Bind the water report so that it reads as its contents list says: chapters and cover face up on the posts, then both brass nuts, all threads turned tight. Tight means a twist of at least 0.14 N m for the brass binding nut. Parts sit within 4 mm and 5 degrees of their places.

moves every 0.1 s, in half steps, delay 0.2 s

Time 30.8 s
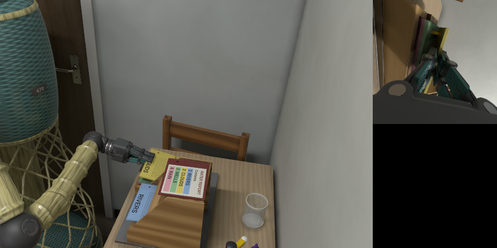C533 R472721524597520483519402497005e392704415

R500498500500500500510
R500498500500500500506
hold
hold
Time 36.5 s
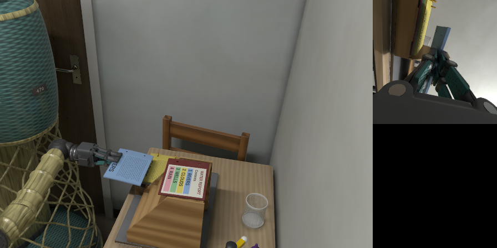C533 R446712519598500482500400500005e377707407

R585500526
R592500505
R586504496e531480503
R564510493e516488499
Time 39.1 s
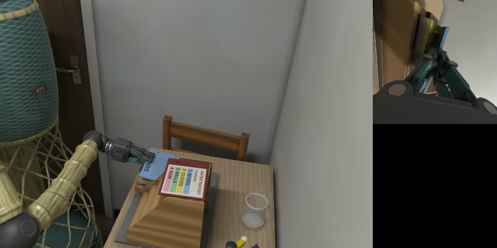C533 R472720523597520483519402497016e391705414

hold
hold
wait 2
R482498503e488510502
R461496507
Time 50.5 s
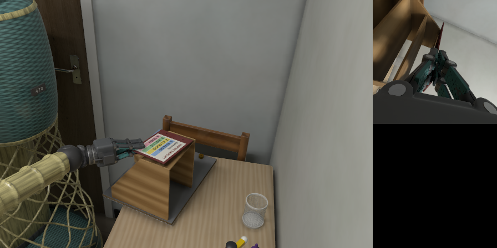C533 R464685500592501540498400508005e374646366

R520608535492494513500
R528614524495494519500e526534524
R529606515e519524519
R524590508496496525500e516508512
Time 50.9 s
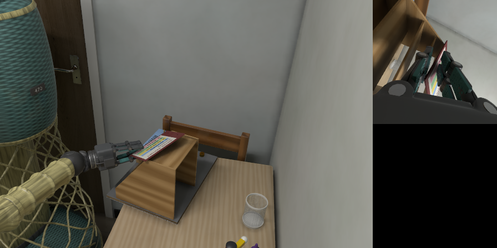C533 R465699505592498540492401512030e380660374

R506500501500500502500
hold
hold
hold
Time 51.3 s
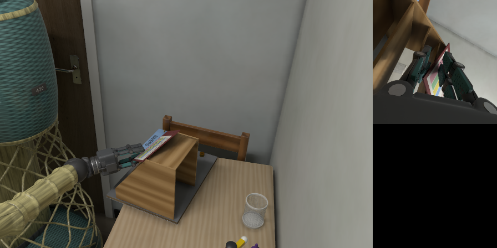C533 R465700506591491540486402512024e379664375

R508514499
R506510501
R501500504
R493488507
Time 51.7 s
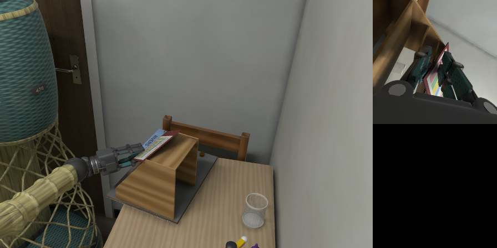C533 R465700506591492540486402512024e379663374

R491480508
R491478508
R493476507
R495476507
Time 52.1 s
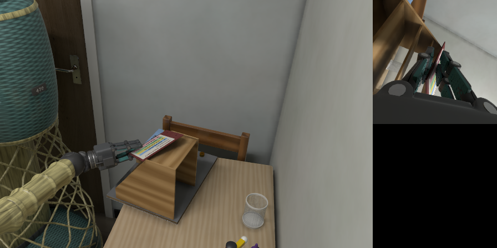C533 R462693508592494540488402512012e380659373

R497474505504498513500e503476493
R499468504509498519500e503472491
R503462504512500520500e509464492
R503456504512500520500e511458492
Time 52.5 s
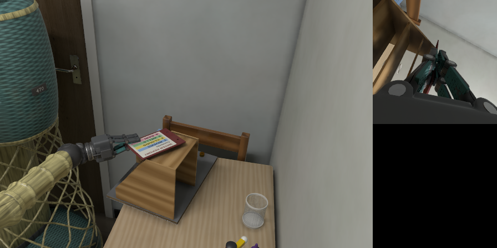C533 R461684508592498540495400508002e380655372

R500462502511500516500
R498470502508500511500
R500484500505500505500
hold
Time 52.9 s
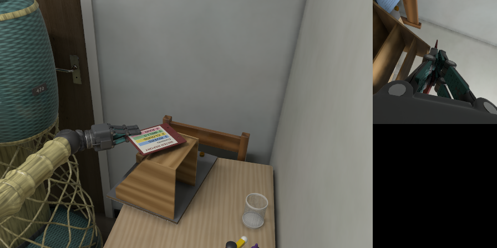C533 R462677509591506540506400501002e382647371

R500500502
hold
hold
R505500505500508498500
R512502508500516498500
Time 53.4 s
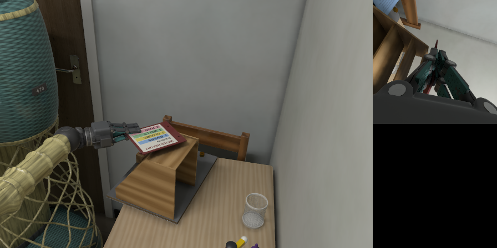C533 R462677509591506540506400500002e383647371

R518504513498524498500
R521504517497532496500
R523504516497536496500
R523506516497536496500e559572573
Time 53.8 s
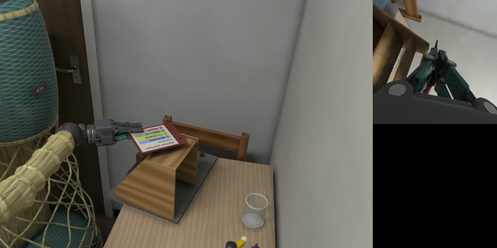C533 R465677511597504524504400500002e393655379

R525508516499536496500
R525508514499536496500
R529508513497536496500
R531510513497536496500
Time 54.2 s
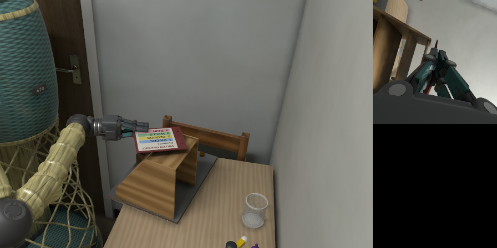C533 R471679514600502498502400500002e405669395

R528514511498536498500e536556579
R526516510498534498500e516568574
R521520507497526496500e502564560
R517522503499518496500e493552544
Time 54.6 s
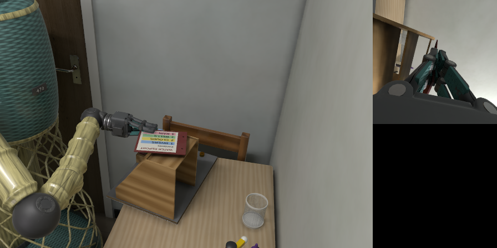C533 R477681516596501471501400502002e412681412

R508524501500510498500e484542527
R502520502e480532513
R498514500498502500500e487518504
hold
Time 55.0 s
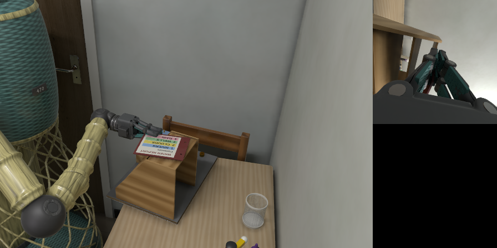C533 R479685517593497463498400503002e410691418

R498510500501500506500
hold
R500510500501500508510
R500510500499500506509
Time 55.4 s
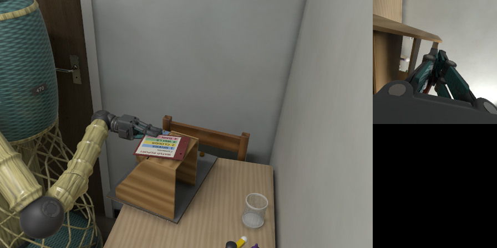C533 R479685517593496463497400503002e409691418

R500510500499500506500
hold
hold
hold
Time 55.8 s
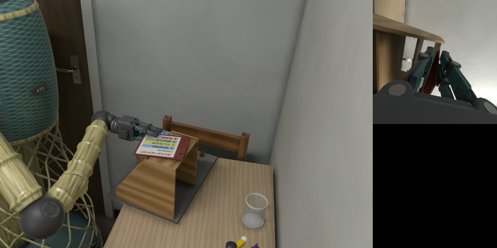C533 R479687517593498462499400503016e409692418

R494500503
R477500510e480530512
R457498519e459558521
R441498524e444576530
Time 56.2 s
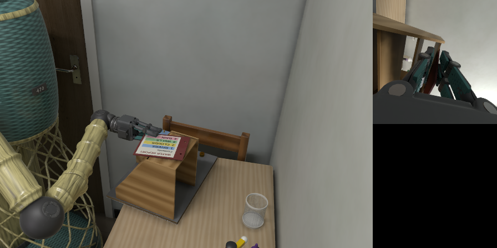C533 R477687517593499463500400503015e407694419

R439502522500498500507e434578527
R452520506502488502500e424558494
R474538488503480506500e431518451
R499552472503474508500e444482420
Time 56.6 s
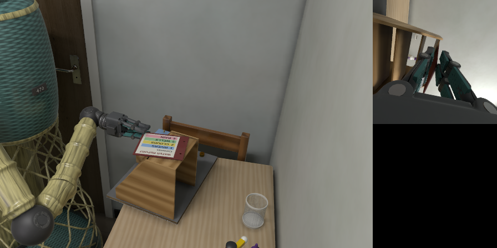C533 R465689521595501468502400501022e393709423

R521556468503474506500e457464414
R535542476503482504500e478470443
R536520486
R523508494
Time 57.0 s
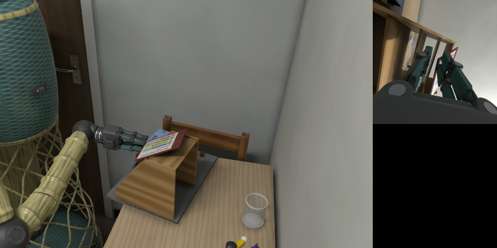C533 R469699515598505483505400500022e385704409

hold
R500500502500500500497
R500500500500500500496
R500500500500500502509
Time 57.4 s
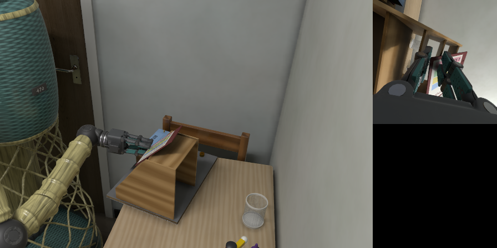C533 R471699515598505482505400501022e385703408

hold
hold
R502490500
R502480500
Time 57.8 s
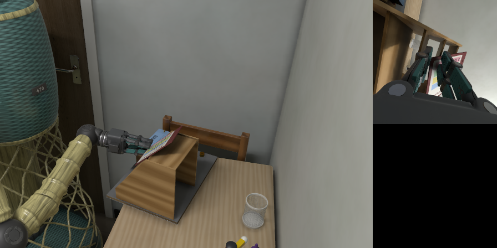C533 R471699515598506482506400501021e385703408

R502476500
R502474500
R502474500
R500476500e504496499
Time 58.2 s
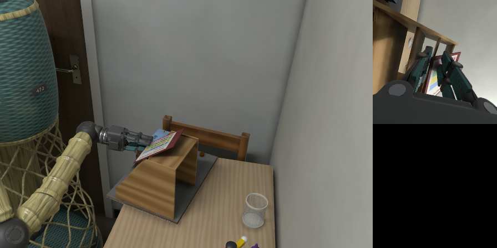C533 R471695515598506482506400500022e387702407

R500476500e502498500
R500474500
R502476500
R502480502
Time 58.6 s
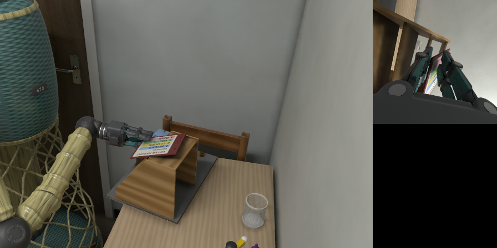C533 R471689514598506483506400500022e389700407

R500486500
hold
R500500500
hold
